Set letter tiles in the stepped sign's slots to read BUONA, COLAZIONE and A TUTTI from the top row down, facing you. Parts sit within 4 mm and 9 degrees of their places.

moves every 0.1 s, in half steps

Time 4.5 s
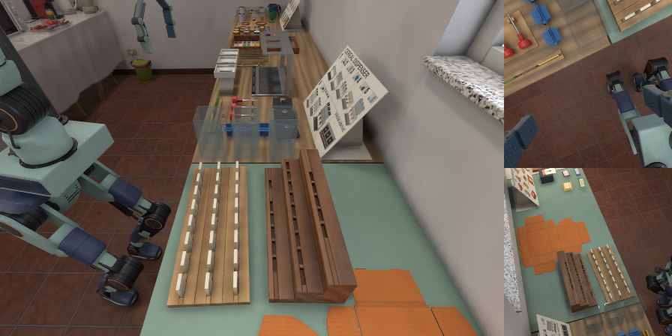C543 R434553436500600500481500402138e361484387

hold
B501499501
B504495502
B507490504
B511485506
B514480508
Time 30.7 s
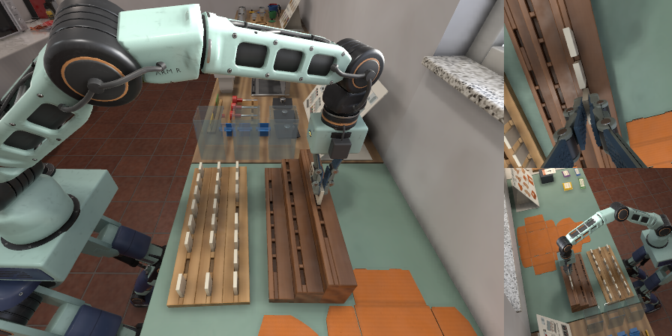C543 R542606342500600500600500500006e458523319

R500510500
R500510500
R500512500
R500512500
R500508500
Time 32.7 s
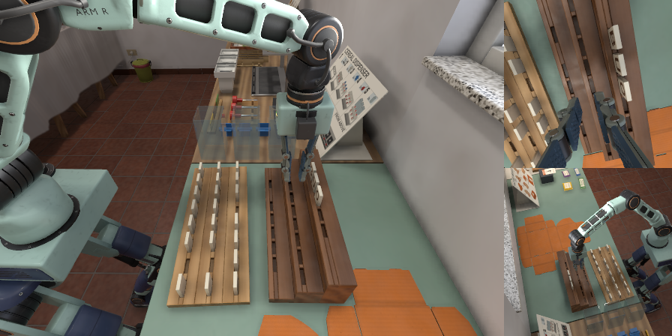C543 R523597345501600500600499501022e444506317

R404538510
R404544510500498502500
R406546511500496502500
R408548511
R408548511
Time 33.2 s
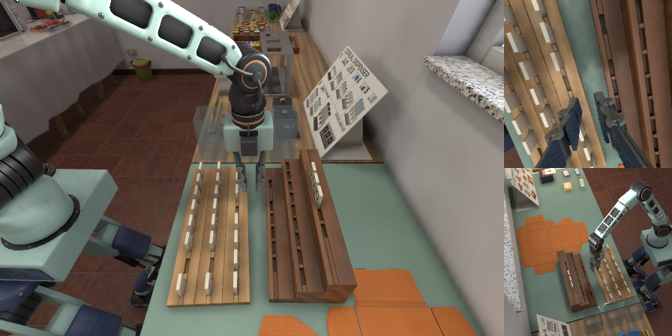C543 R498609347501600500600499503022e429496316

R408546509500498502500
R412544508
R418542509500498502500
R434536508
R456526505
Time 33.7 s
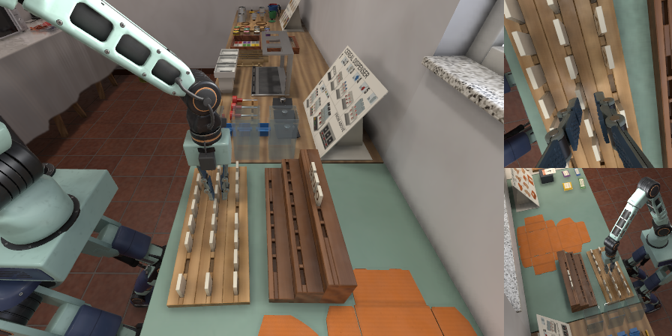C543 R477620349500600500600500505022e419491319

R474518503
hold
hold
R502520500
R502542500
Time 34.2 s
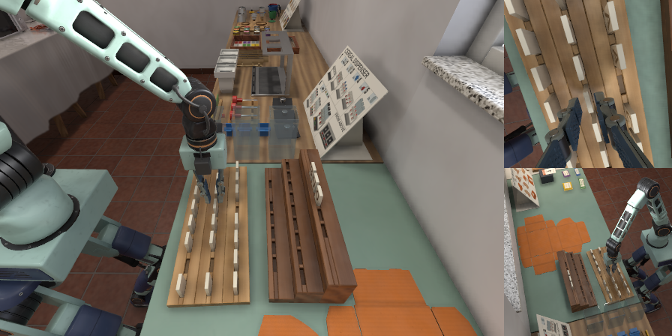C543 R475625350500600500600500505022e420491319

R500546500
R500534498
R500518500
hold
hold
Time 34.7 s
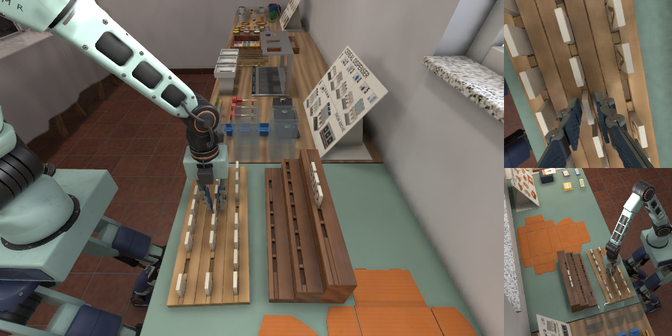C543 R475631350500600500600500505022e426494319

hold
R500500500500500500478
hold
hold
hold
hold
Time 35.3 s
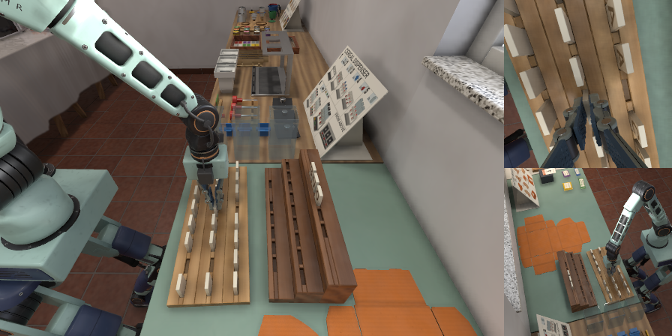C543 R475631350500600500600500505007e426494319

hold
R500490500
R500470500
R513452495
R534442489
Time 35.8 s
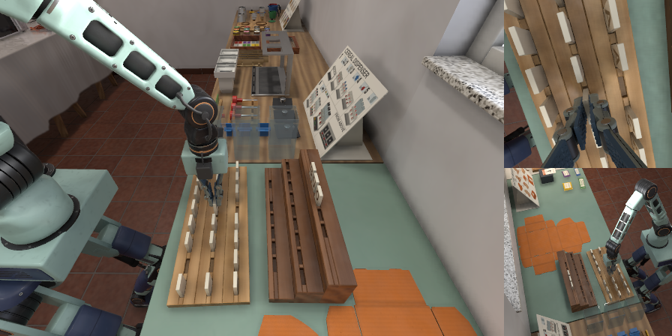C543 R476625349500600500600500505007e422492319

R557442480
R572446475500502500500
R582450473
R586454474500502500500
R590456473
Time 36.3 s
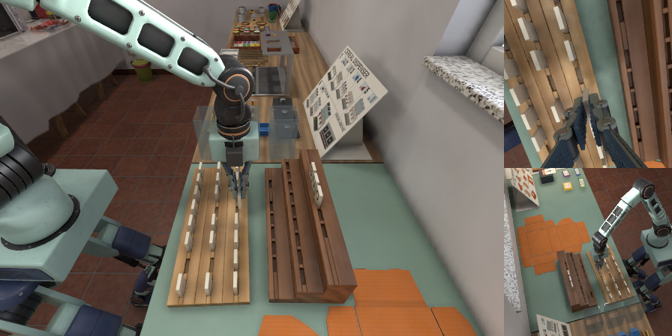C543 R495610343500600501600500504007e426494315

R588460473500502498500
R590464473
R594466472498502498500
R595474474
R595480476500502498500
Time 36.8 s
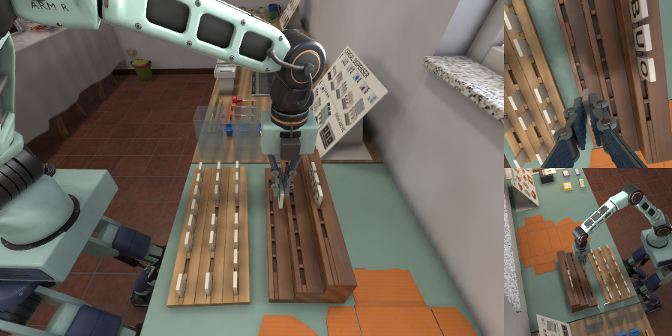C543 R520600336499600500600501502007e440504313

R594494478500502498500
R588510482
R572522491500502498500
R548528496
R524524499
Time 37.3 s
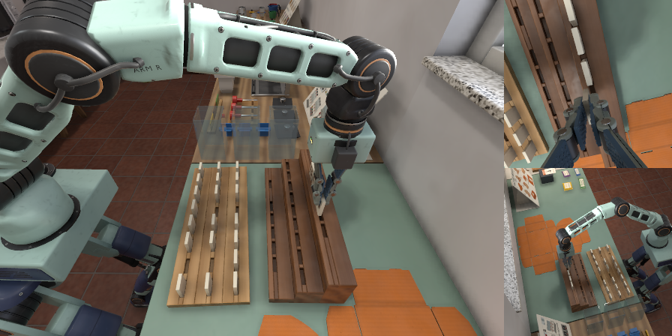C543 R541603332499600500600501500007e456520314

hold
R502502500
hold
hold
R500502502
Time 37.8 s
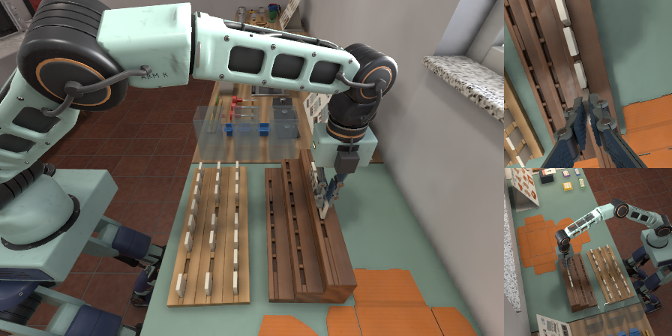C543 R542605332500600500600500500007e457521314

R500506502
R500510502
R500512500
R500510500
R500510500
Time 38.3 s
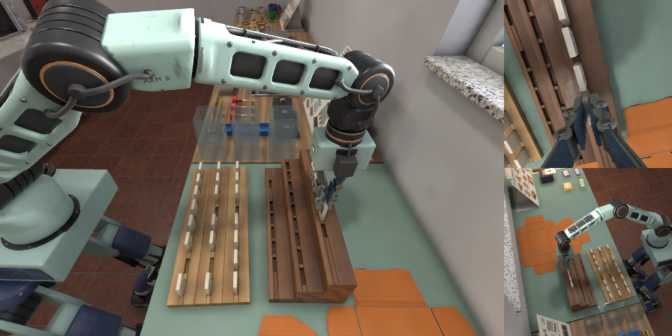C543 R542607332500600500600500500007e457522314

R500510500
R500512500
R500510500
hold
hold
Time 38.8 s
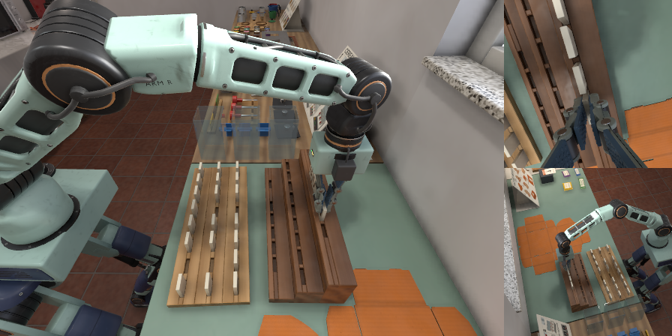C543 R542610332500600500600500500007e458522314

R500500500500500500515
hold
hold
hold
hold
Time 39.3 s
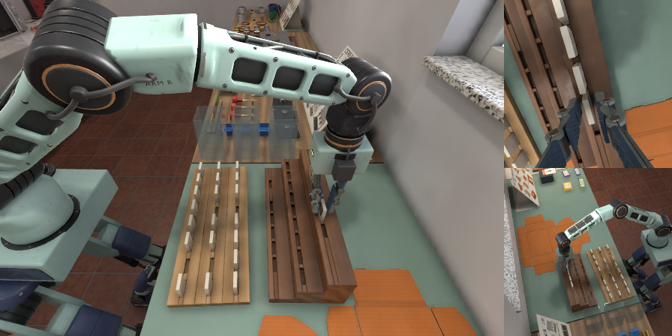C543 R542610332500600500600500500022e458522314

R500486500
R498464500
R488438509
R473424516
R447446531
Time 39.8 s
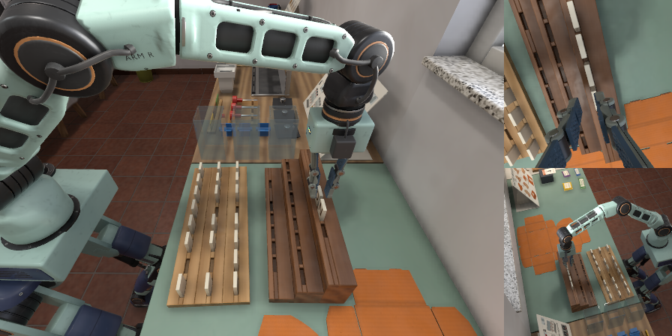C543 R539598334500600500600500500022e454517315

R423486545500498500500
R413520551
R413538553500498502500
R413550553500496502500
R416554550e466474505
